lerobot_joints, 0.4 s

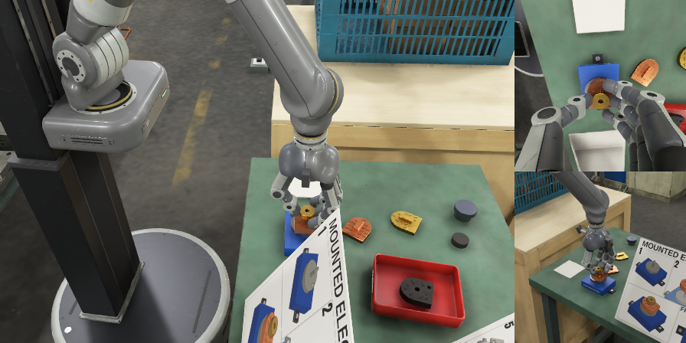R joints 17 28 -3 113 -7 43 -31, 534 -164 910, 3 0 -100, 100 -4 3, 26, tips 0 -25 175, 30 12 175, 0 24 178, -30 15 176. Torso joints 762. Base. Camera 535 -819 1586, -12 74 -66, 99 14 -2
{"j1.pos": 16.5, "j2.pos": 28.4, "j3.pos": -3.5, "j4.pos": 113.1, "j5.pos": -7.3, "j6.pos": 43.2, "j7.pos": -31.3, "grip.pos": 17, "thumb_x.pos": 0.0, "thumb_y.pos": -24.7, "thumb_z.pos": 175.2, "index_x.pos": 30.3, "index_y.pos": 12.4, "index_z.pos": 175.4, "middle_x.pos": 0.0, "middle_y.pos": 24.2, "middle_z.pos": 178.2, "ring_x.pos": -30.3, "ring_y.pos": 15.0, "ring_z.pos": 175.8, "t1.pos": 761.5, "forward.pos": 0.0, "left.pos": 0.0, "turn_left.pos": 0.0}

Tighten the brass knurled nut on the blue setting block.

{"j1.pos": 4.2, "j2.pos": 29.6, "j3.pos": -17.2, "j4.pos": 112.8, "j5.pos": 0.8, "j6.pos": 44.3, "j7.pos": 13.3, "grip.pos": 7, "thumb_x.pos": 0.0, "thumb_y.pos": -12.6, "thumb_z.pos": 171.2, "index_x.pos": 30.3, "index_y.pos": 12.4, "index_z.pos": 175.3, "middle_x.pos": 0.0, "middle_y.pos": 12.0, "middle_z.pos": 174.3, "ring_x.pos": -30.3, "ring_y.pos": 13.8, "ring_z.pos": 175.3, "t1.pos": 761.4, "forward.pos": 0.0, "left.pos": 0.0, "turn_left.pos": 0.0}
